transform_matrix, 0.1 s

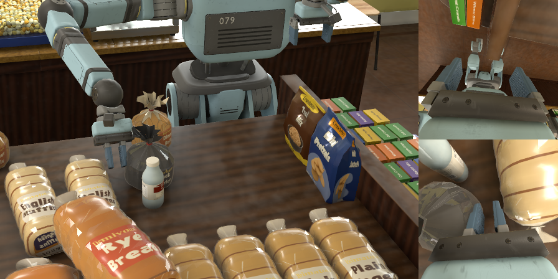R 758 -563 58, 62 0 -79, 0 -100 0, 21. L 509 53 236, 0 0 -100, 0 -100 0, 94. Camera 2099 -785 941, -81 28 -51, 30 95 4
right matrix: 0.788 -0.003 0.616 0.758 -0.003 -1.000 -0.001 -0.563 0.616 -0.001 -0.788 0.058; gripper: 0.021
left matrix: 1.000 -0.001 0.000 0.509 -0.001 -1.000 0.001 0.053 0.000 -0.001 -1.000 0.236; gripper: 0.094

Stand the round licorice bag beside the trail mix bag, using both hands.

right matrix: 0.800 0.050 0.598 0.765 0.041 -0.999 0.029 -0.546 0.599 0.001 -0.801 0.059; gripper: 0.039
left matrix: 1.000 -0.001 0.000 0.508 -0.001 -1.000 0.000 0.053 0.000 0.000 -1.000 0.236
